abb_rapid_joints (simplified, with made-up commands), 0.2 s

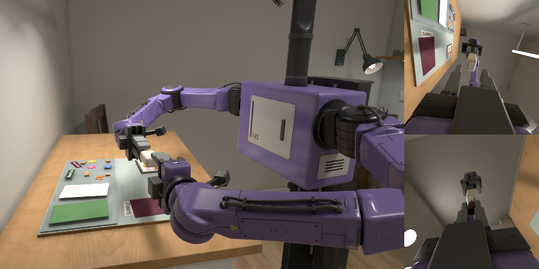R joints 87 58 80 107 21 -48 -5, 481 -37 1029, 0 100 0, 0 0 -100, 17. L joints 76 65 92 107 14 -56 3, 481 85 1029, 0 -100 0, 0 0 100, 44. Torso joints 703. Base. Camera 664 687 1268, -41 -88 -25, -91 42 4
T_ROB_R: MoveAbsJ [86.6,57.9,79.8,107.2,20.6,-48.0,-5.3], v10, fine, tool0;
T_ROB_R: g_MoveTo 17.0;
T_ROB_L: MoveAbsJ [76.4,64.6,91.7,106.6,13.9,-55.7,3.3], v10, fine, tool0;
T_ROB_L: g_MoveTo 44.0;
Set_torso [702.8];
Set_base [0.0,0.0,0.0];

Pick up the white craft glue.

T_ROB_R: MoveAbsJ [86.6,57.9,79.8,107.1,20.6,-48.2,-5.3], v10, fine, tool0;
T_ROB_R: g_MoveTo 8.0;
T_ROB_L: MoveAbsJ [76.5,62.7,91.4,107.1,13.1,-52.9,2.4], v40, fine, tool0;
